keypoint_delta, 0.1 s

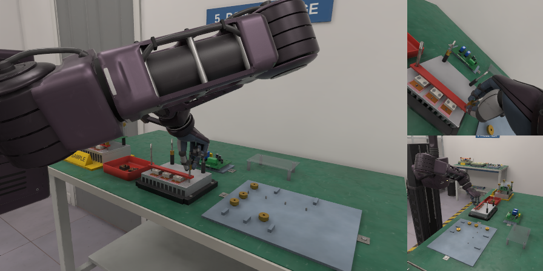R -30 236 632, 0 100 0, 56 0 83, 5, tips 14 30 104, 20 49 105, 6 46 105, -8 36 49, -18 34 44. Base. Camera 324, 1 24 97, 100 -2 0

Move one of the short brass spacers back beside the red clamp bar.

R500515500502499505497499497t500504500i500498499m500499500r500499501l500500500 B500500500
